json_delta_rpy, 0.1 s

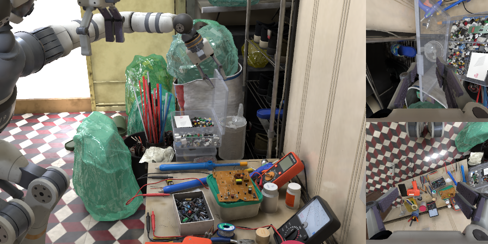R 406 13 522, 0 0 -100, 0 100 0, 120. L 552 558 294, 48 20 -86, -79 -32 -51, 43. Camera 827 -745 722, -27 87 -41, 96 29 -1

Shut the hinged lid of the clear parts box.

{"left": {"position": {"x": -16.8, "y": -6.2, "z": -5.6}}}
